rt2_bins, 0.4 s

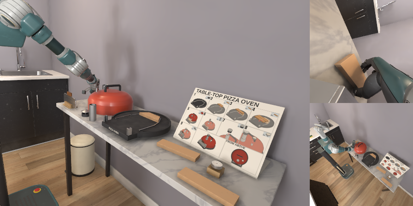R 629 140 878, 58 2 -82, 0 100 2, 54, tips 15 12 124, 23 82 126, 6 80 126, -10 40 66, -22 39 59. Base. Camera -137 -1206 1284, 72 65 -26, 69 -72 9

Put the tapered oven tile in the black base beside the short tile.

0 128 128 128 128 128 128 163 131 159 119 127 114 125 127 111 123 128 128 126 129 128 126 128 128 128
